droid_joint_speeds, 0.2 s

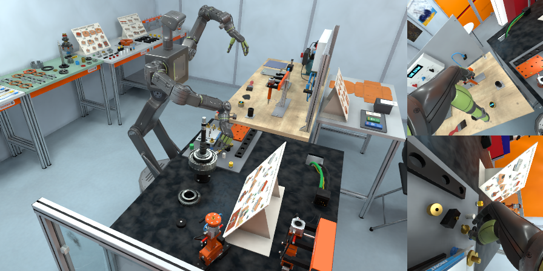R joints 89 36 -114 90 50 -92 83, 522 -319 910, -28 -44 -86, 85 -52 -1, 7, tips 15 31 124, 16 63 125, 6 43 74, -10 40 66, -21 39 60. L joints -8 136 41 115 114 -66 52, 409 215 1281, 0 0 -100, -100 0 0, 96, tips 15 12 123, 21 -106 124, 4 -106 125, -13 -107 122, -28 -104 102. Torso joints 468. Base. Camera 938 -1598 1834, -32 78 -54, 92 40 3

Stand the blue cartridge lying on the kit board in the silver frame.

[-0.05, -0.47, -0.28, -0.42, 0.11, -0.29, -0.15, 0.91, 0.000, 0.000, 0.000, 0.000, 0.000, 0.000, 0.000, 0.000, 0.000, 0.000, 0.000, 0.000, 0.000, 0.000, 0.000, 0.01, 0.00, 0.00, 0.01, 0.00, 0.00, 0.01, 0.00, 0.000, 0.000, 0.000, 0.000, 0.000, 0.000, 0.000, 0.000, 0.000, 0.000, 0.000, 0.000, 0.000, 0.000, 0.000, 0.001, 0.000, 0.000, 0.00]
